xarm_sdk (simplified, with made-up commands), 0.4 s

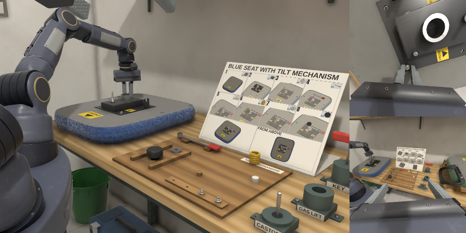R 283 -344 416, 62 67 -41, 75 -66 5, 110. L 393 661 88, 0 0 -100, -99 -15 0, 14. Base. Camera 248 -724 391, 24 93 -28, 97 -25 0
right.set_servo_cartesian([282.9, -344.3, 415.7, 173.6, -65.6, 54.3])
right.set_gripper_position(850)
left.set_servo_cartesian([392.8, 661.5, 88.0, -179.9, 0.1, -81.2])
left.set_gripper_position(112)
base.move(0.0, 0.0, 0.0)

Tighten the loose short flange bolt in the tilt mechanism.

right.set_servo_cartesian([283.0, -344.5, 415.6, 173.6, -65.7, 54.3])
left.set_servo_cartesian([393.3, 661.1, 88.4, -179.8, -0.3, -28.8])
